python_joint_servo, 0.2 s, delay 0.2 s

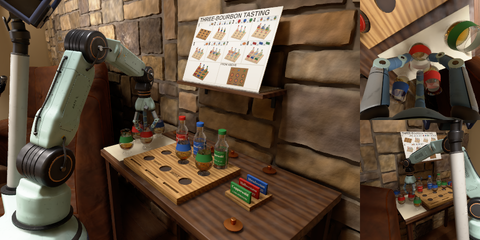R joints -26 13 94 -6 63 -94, 426 203 109, 0 0 -100, -54 84 0, 43, tips 0 -29 146, 25 14 146, -26 15 146. Torso joints 157. Base. Camera -148 -772 486, 60 75 -29, 78 -63 -1
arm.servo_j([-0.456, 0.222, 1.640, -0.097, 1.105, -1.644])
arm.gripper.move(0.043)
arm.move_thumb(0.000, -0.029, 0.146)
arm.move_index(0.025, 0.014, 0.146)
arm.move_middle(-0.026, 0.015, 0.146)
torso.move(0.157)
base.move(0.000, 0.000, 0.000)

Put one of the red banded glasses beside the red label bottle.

arm.servo_j([-0.451, 0.208, 1.628, -0.095, 1.131, -1.652])
arm.gripper.move(0.027)
arm.move_thumb(0.000, -0.020, 0.143)
arm.move_index(0.013, 0.007, 0.142)
arm.move_middle(-0.014, 0.009, 0.142)
